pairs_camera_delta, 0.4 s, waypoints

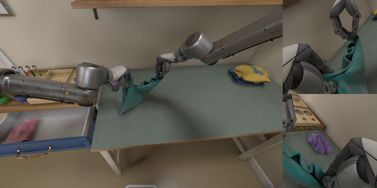R 99 -99 628, -14 70 70, -63 -61 49, 0, tips 18 47 131, 18 64 135, 6 64 135, -11 55 130. L -63 -45 596, 22 49 84, -45 82 -36, 0, tips 18 -47 133, 25 -64 137, 6 -60 136, -11 -53 132. Base. Head 0 46. Camera 1391, 0 -69 -72

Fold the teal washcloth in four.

R: position x=+0 y=+0 z=-55 rotation rx=-6.6 ry=+0.1 rz=-2.5 grip=-1 thumb thumb_x=+3 thumb_y=+28 thumb_z=-15 index index_x=+4 index_y=-22 index_z=-9 middle middle_x=+0 middle_y=-12 middle_z=-6 ring ring_x=+0 ring_y=+0 ring_z=+0 | L: position x=-16 y=-22 z=-43 rotation rx=-6.4 ry=+8.6 rz=+5.8 thumb thumb_x=+4 thumb_y=-32 thumb_z=-17 index index_x=-4 index_y=+27 index_z=-12 middle middle_x=+0 middle_y=+12 middle_z=-6 ring ring_x=+0 ring_y=+0 ring_z=+0 | base forward=+0 left=+0 turn_left=+0.0
